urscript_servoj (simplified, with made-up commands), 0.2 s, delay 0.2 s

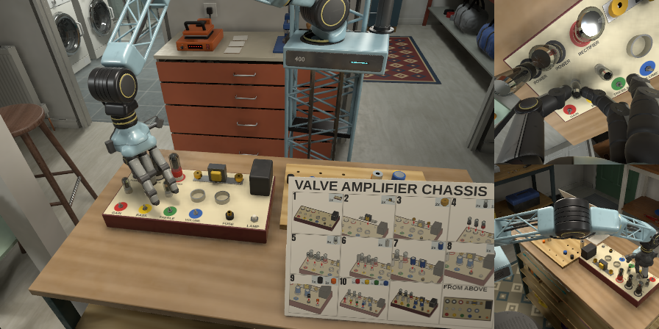R joints 54 63 46 78 -45 57 -65, 773 -376 108, 3 6 -100, 42 90 7, 13, tips 0 -20 175, 30 97 176, 0 17 177, -30 96 176. Torso joints 559. Base. Camera 1363 160 708, -74 -29 -61, -33 94 -5
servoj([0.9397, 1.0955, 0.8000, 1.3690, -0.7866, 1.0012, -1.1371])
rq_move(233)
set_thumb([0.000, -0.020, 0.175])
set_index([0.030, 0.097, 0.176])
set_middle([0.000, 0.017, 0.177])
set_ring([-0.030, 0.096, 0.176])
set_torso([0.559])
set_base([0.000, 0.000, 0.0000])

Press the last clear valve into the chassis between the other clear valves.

servoj([0.9346, 1.1084, 0.7907, 1.3663, -0.7912, 0.9896, -1.1363])
rq_move(255)
set_thumb([0.000, 0.010, 0.160])
set_index([0.030, 0.096, 0.176])
set_middle([0.000, -0.026, 0.151])
set_ring([-0.030, 0.095, 0.176])
